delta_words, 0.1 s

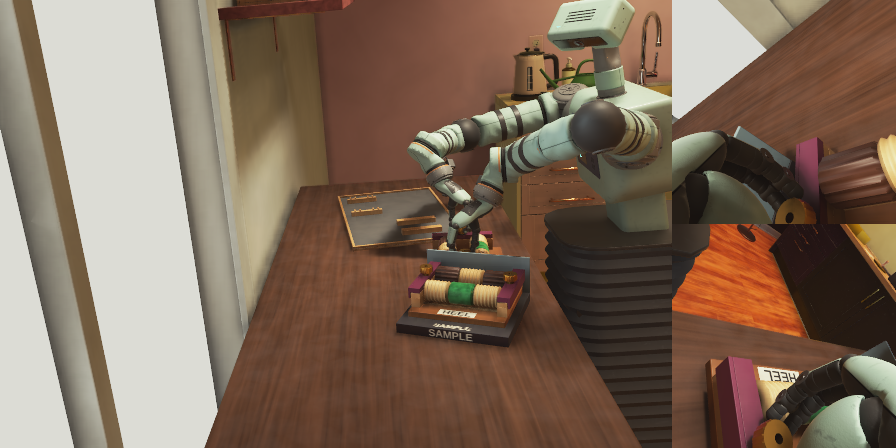R 253 555 1601, 0 100 0, 58 0 -81, 27, tips 13 19 104, 20 59 105, 5 59 105. L 233 555 1436, 0 100 2, 90 -1 44, 25, tips 13 -20 105, 20 -58 105, 6 -58 105. Base. Camera 625, -3 31 95, 100 8 0

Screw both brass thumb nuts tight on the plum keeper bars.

R up 1 near 1 ccw 9 close 6t500504500i500496500m500496500 L left 1 up 1 near 1 tipnear 1 ccw 9 close 8t500496500i500506500m500502500 B500500500
